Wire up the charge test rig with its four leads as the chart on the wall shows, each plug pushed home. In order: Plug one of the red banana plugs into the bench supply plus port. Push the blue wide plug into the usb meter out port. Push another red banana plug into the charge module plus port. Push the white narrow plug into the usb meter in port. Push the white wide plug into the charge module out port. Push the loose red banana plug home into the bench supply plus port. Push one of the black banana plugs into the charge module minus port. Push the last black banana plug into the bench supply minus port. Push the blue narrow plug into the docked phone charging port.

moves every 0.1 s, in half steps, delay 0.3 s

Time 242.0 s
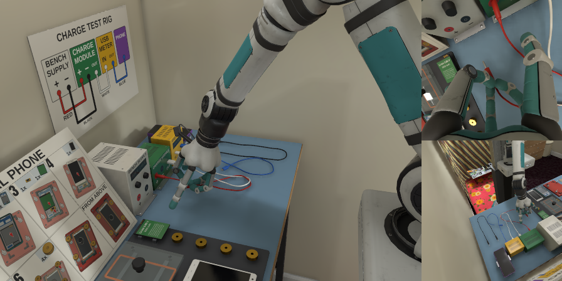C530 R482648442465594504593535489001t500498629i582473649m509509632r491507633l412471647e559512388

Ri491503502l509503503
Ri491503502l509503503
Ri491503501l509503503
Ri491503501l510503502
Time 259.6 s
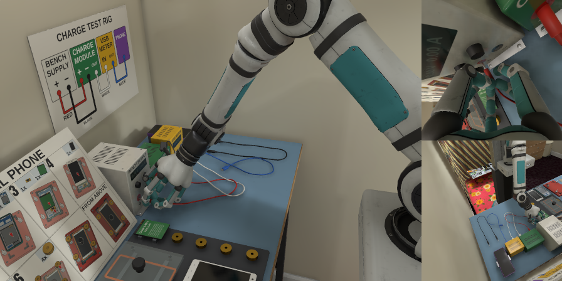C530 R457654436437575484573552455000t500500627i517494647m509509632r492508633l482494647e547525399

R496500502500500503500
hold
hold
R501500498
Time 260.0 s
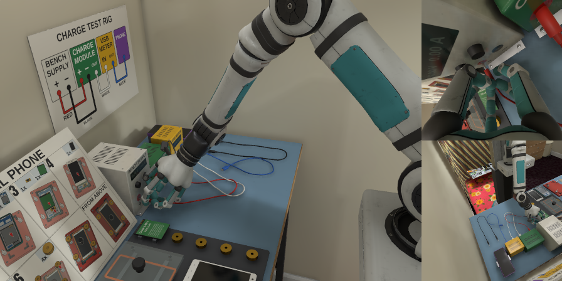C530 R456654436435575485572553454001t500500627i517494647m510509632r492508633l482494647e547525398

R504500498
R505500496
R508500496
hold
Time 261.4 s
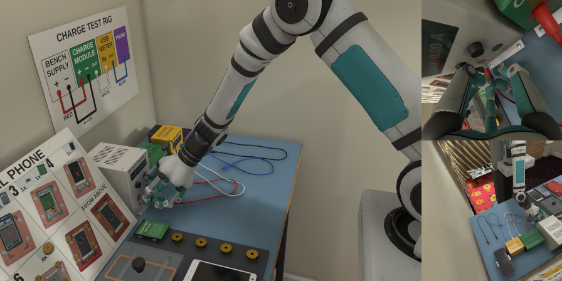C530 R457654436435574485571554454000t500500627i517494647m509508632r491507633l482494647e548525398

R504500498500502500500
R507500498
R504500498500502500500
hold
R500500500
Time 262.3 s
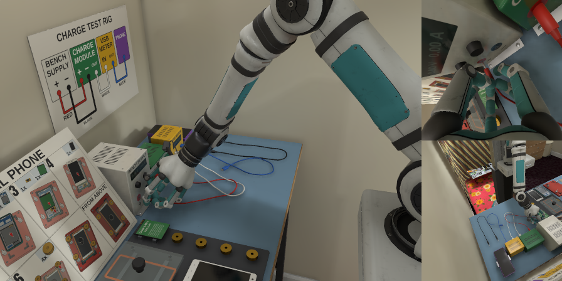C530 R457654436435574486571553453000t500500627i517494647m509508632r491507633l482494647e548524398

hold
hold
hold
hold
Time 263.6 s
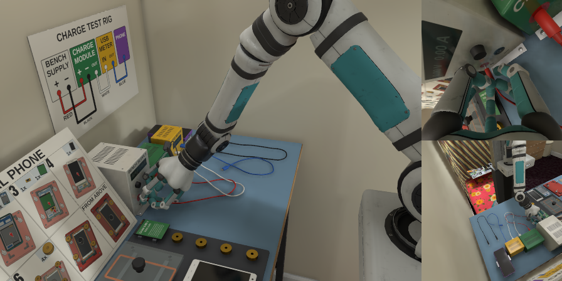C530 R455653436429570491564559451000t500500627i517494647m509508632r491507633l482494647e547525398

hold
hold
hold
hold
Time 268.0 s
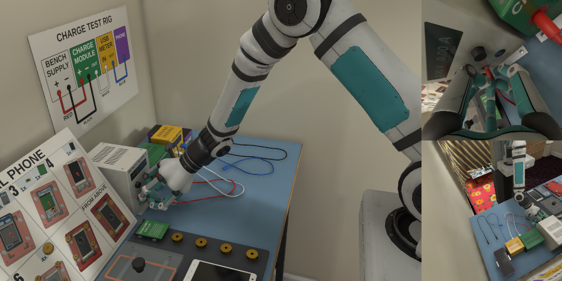C530 R454653437425566495559563450001t500500627i517494647m510509632r492508633l482494647e547525398

hold
R488496503
R485494504
R484494505
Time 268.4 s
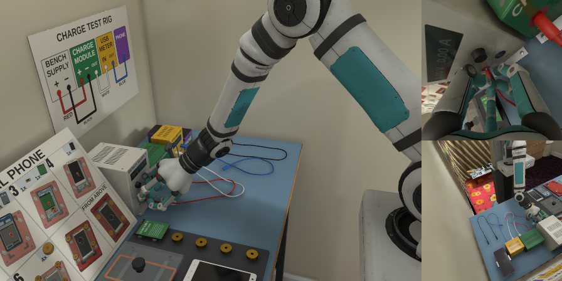C530 R453654437425566495559563449002t500501626i517494647m510510631r491509634l482494647e547526398

R482496507
hold
R490496503
hold
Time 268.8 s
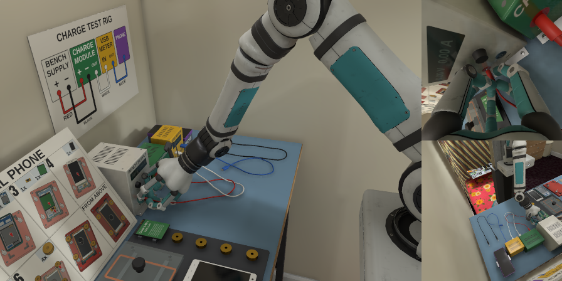C530 R453653437425566496559563449003t500501626i517494647m509510631r491509634l482494647e546526398

hold
R494498501
R500498500
R505500496
R508500496
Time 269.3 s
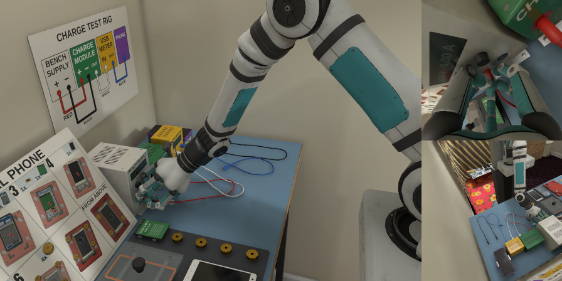C530 R452653437425566496559563449003t500501626i517494647m509511631r491509634l482494647e546526398

R508500496
hold
hold
hold
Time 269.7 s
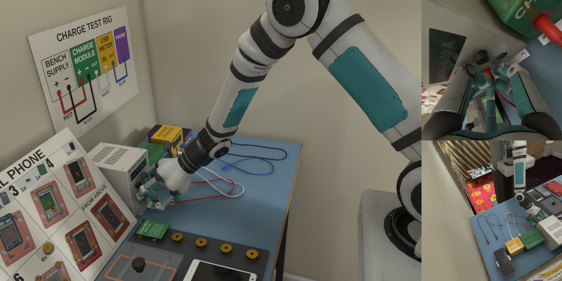C530 R453653437425566496558564449001t500500627i517494647m509509632r491508634l482494647e547525398

Rt500500499i506498500m506508503r505497502l494498500
Rt500500499m505508499r494514509
Rt500501500m507515508r494515509
Rt500501500m509516509r491517509
Ri501500500m502505506r494509506
Rm499499503r497503503
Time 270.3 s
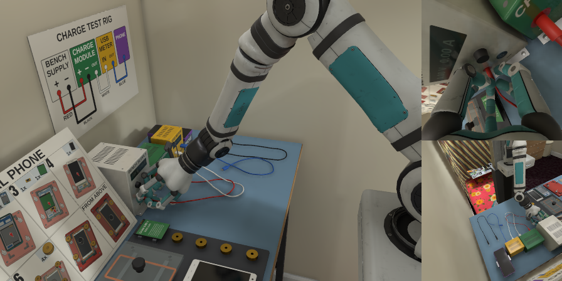C530 R453653437424565496558564450005t500499627i521493646m512513633r491509638l479493647e547525398

R504502498m497496503
Rr500498500
Rm500500504
Rm501502503
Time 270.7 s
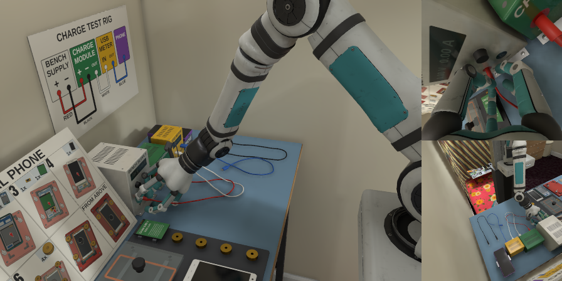C530 R453653437425565496558564450023t500500627i523492647m517523640r483525647l477492647e547525398

hold
hold
hold
hold
hold
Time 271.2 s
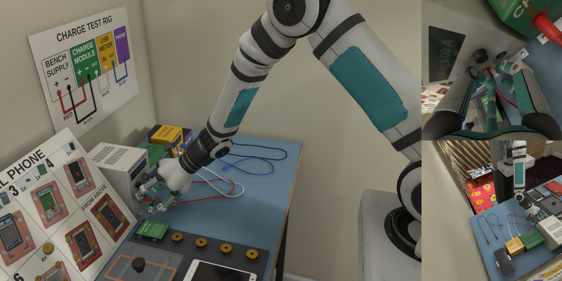C530 R453653437425565496558564450022t500500627i523492646m517523645r483523647l477492647e547525398

R502502497
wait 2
R512492497
R522480497
R534466498m500500501
R547458497
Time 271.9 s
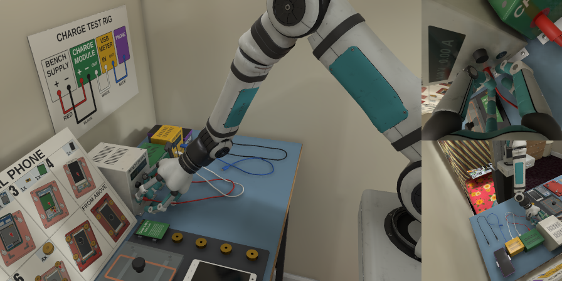C530 R453653437425566496558564450022t500500627i523492646m517523645r483523647l477492647e547525398

R560456497
R567460497
R545476496
hold
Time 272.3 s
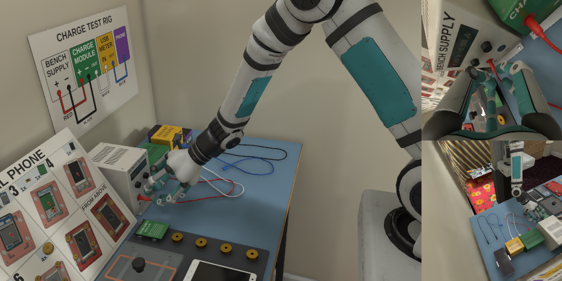C530 R461645437424565496558564450022t500500627i523492646m517523646r483523647l477492647e553519395

R503502500
hold
R506500502t500493503i531490507m497496491r503497491l470490506
R515498514500502500500t500479505i590471483m496496486r504496486l411471482
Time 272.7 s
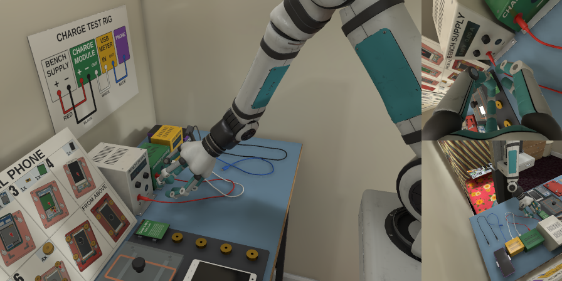C530 R468641436424565496558564450022t500500627i523492646m517523646r483523647l477492647e559514393

R527494530501506498500t500478505
R545488551501502496500
R556486566502498491500i518494486
R560486577504496488500i506498494m501500500
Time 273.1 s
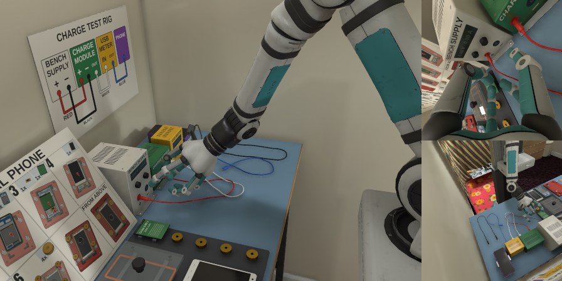C530 R470640438425566497558564449023t500487631i577475651m513519636r487519636l424475650e560514393

R562488581506494485500
R558492586507494480500i502499498
R550500590508494479500
R544508592509492477500
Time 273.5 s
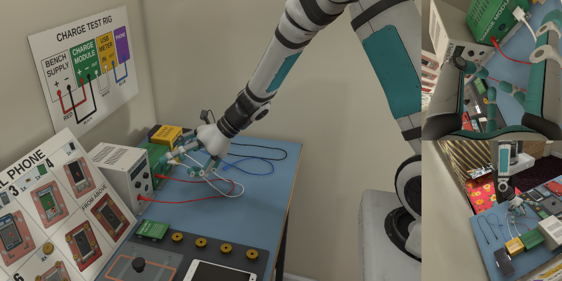C530 R482637453429571497563561451030t500477633i609465633m513519633r487519633l388464630e566513396

R535516593511490476500i504499496
R527524595512490474500
R522530594513492472500
R516534592516492472500i502499498
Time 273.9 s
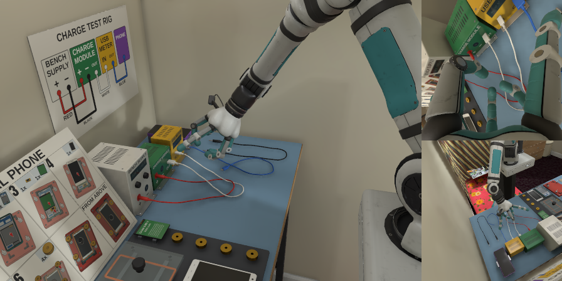C530 R492638473442581498575552459030t500477633i608465633m514518633r487519633l388463629e568517403

R512534588519492472500
R510532577515496479500
R510526564511500488500
R509520549508502496500i504499496
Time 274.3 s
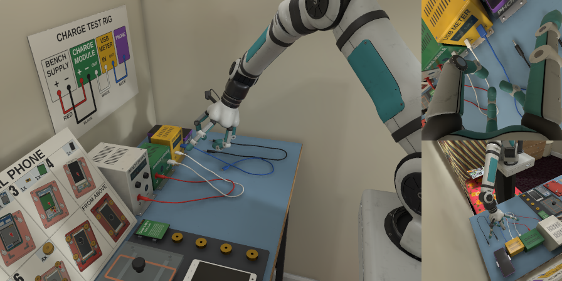C530 R497645495460592503587539469030t500477633i608465633m514518633r487519633l388463629e565527413

R506514532506502499500
R504508515i503499498
hold
Ri504499496
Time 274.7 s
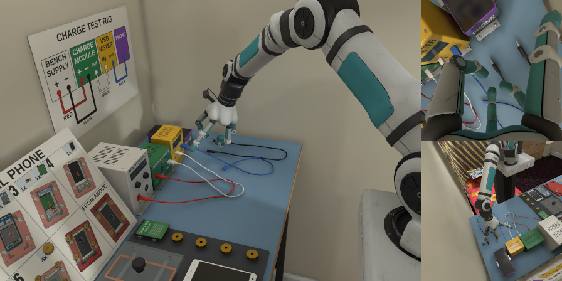C530 R498650509468594509590534471030t500477633i608465634m514518633r487519633l388463629e562537420

hold
hold
hold
hold
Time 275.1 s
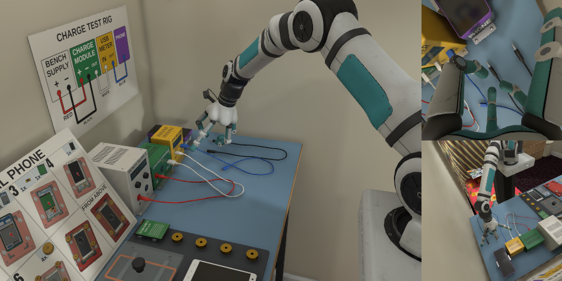C530 R498651510468594510590534471030t500477633i611464631m514518633r487519633l388463629e562539421

R501498496
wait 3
R504520495
R502540494500498500500
R500544493500496500500
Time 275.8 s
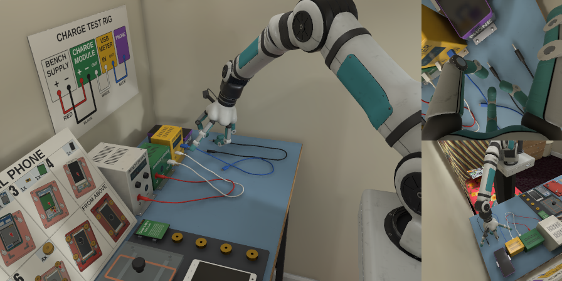C530 R498651510468594510590534471030t500477633i612464629m514518633r487519633l388463629e562539421

R502538494
R504528495
R504520495
R502508497
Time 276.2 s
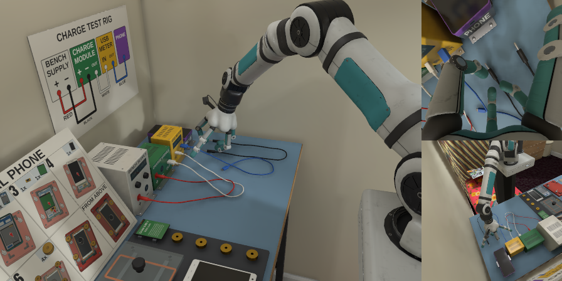C530 R498657510468594510590534472030t500477633i612464629m514518633r487519633l388463629e561542423

hold
hold
hold
R504504495
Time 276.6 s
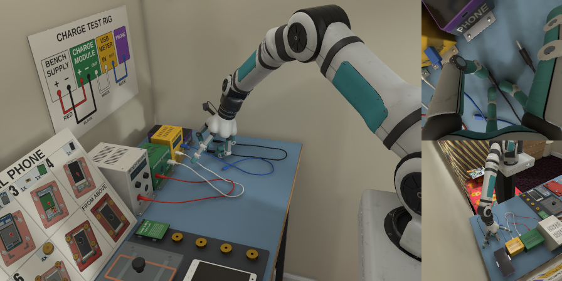C530 R498662510468594510590534473030t500477633i612464629m514518633r487519633l388463629e560545424

R502508497
R502508497
R501510496
hold
hold
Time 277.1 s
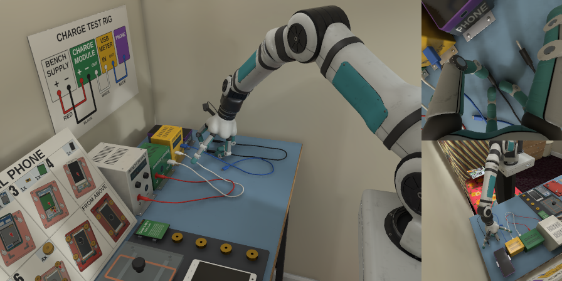C530 R498662510468594510590534473030t500477633i612464629m513518633r487519632l388463629e560545424

R502510497t500504500m498498501r501498501
Rt500505499m497497500r502497500
R501512496t500505500m497497500r503497500
Rt500505500m497496500r503497500
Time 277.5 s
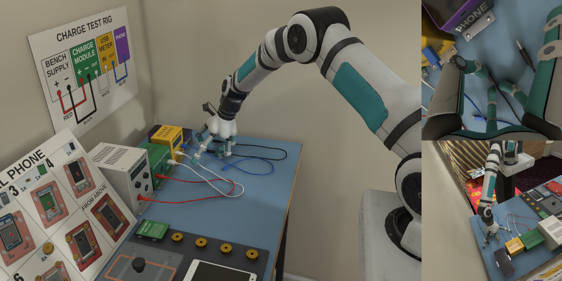C530 R498662510468594510590533473030t500477633i612464629m514518632r487518632l388463629e560545424

Rt500504500m497497500r503497500
Rt500505500m497497500r503497500
Rt500505500m496497500r503497500
Rm497497500r503497500
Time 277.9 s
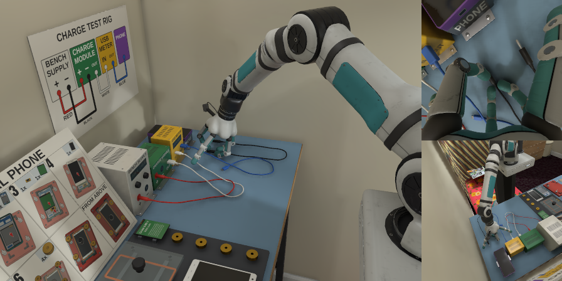C530 R498663510469594510590533473020t500483633i612464629m511514633r488515632l388463629e560546424

Rt500504501m499500500r500501500
Rt500503502r500501500
Rt500503502
R504510495t500503502
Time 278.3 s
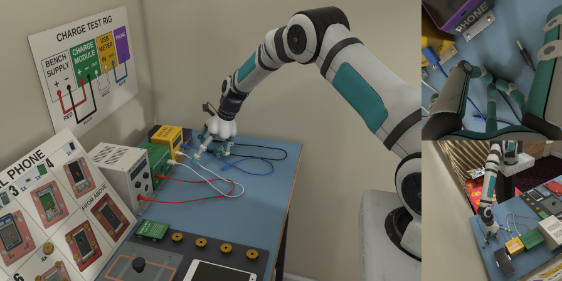C530 R498663510468594510590533473012t500489631i612464629m509512633r490512633l388463629e560546424

Rt500502503
Rt500502503
Rt500501504
Rt500501504
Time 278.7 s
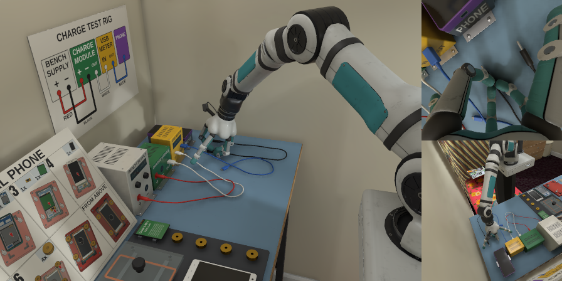C530 R498663510468594510590534473009t500495629i612464629m509513633r490513633l388463629e560546424

Rt500501505
Rt500496504m499498499r502499499
Rt500499501i497501503m497495496r504495496l503501503
Rt500502498i494502505m495492494r506493494l505502505
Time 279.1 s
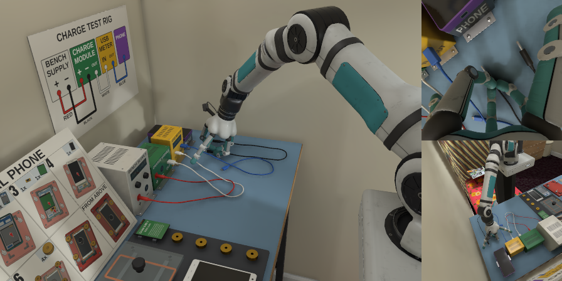C530 R498662510468594510590534473006t500501628i612464629m509513633r490514633l388463629e560545424

Rt500504498m494492493r506492494l506502505
Ri494502505l506502505
R501510496i494502505l506502505
R501512496i494502504l506502505
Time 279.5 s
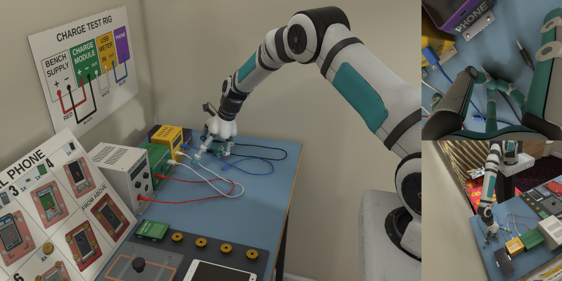C530 R498663510468594510590534473005t500501627i609465633m509511632r490512632l390464632e560545424

Ri494502504l506502504
Ri494502504l506502504
Ri493502504l506502504
Ri493502504l506502504
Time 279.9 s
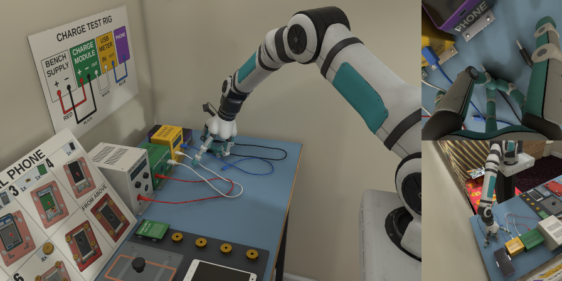C530 R498663510468594510590534473004t500502627i601467638m509511632r490510632l397466637e560546424

Ri493502504l506502504
Ri494502503
hold
hold
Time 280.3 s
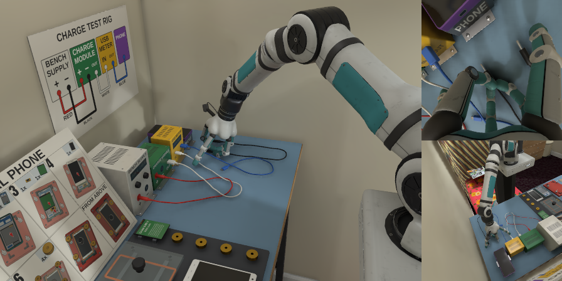C530 R498663510468594510590533473004t500502627i594469643m509511632r490510632l403468641e560546424

hold
hold
R502506497
R502502497499500504500
R502496497
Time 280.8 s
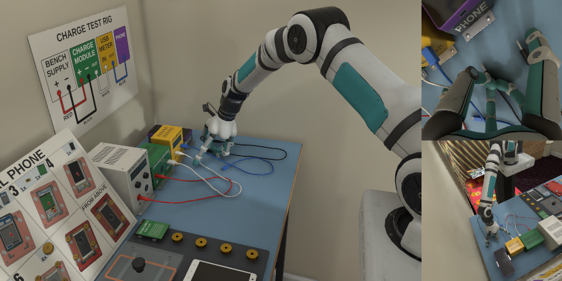C530 R498663510468594510590534473004t500502627i589471645m509511632r490510632l406469643e560546424

R504488495
R504476495
R504466495
R502458497t500498505i524492484m499501501r501503501l481494486
